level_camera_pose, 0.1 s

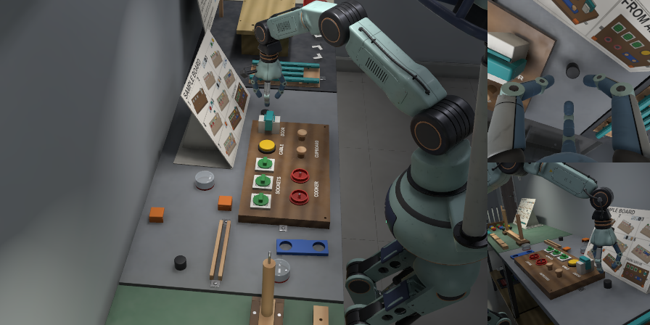R 87 1141 1705, 1 100 0, 11 0 99, 52, tips 0 -34 146, 30 17 147, -29 17 147. Base. Camera 1982, 0 64 77, 100 0 0
R522785676501600500511500599052t500500500i500500500m500500500 B500500500

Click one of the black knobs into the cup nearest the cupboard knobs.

R520792678500600500506500600052i499500500m500499500
